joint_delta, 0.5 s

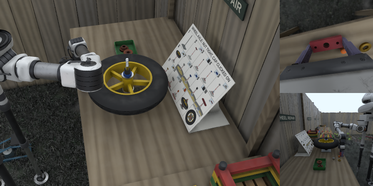R joints 34 98 -108 137 -98 72 -80, 517 168 821, 1 1 -100, -4 100 1, 90. Torso joints 640. Base. Camera 578 -919 1823, 14 69 -71, 98 -19 1

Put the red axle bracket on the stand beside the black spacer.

R553581679507688562442490 B500500500
